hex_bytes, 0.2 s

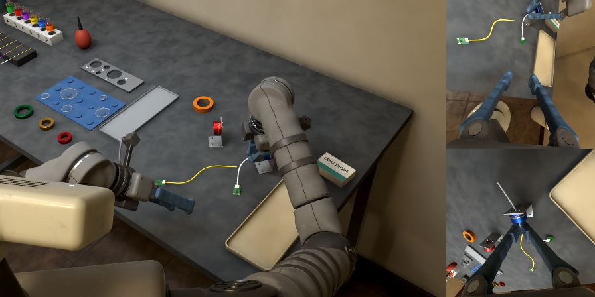R 62 915 918, -10 94 32, 21 33 -92, 0. L -109 872 727, 63 73 27, 73 -44 -52, 40. Camera 968, -1 70 72, 100 2 0

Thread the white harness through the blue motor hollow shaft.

80080180081D8017FEDA2800800800800800800AD6
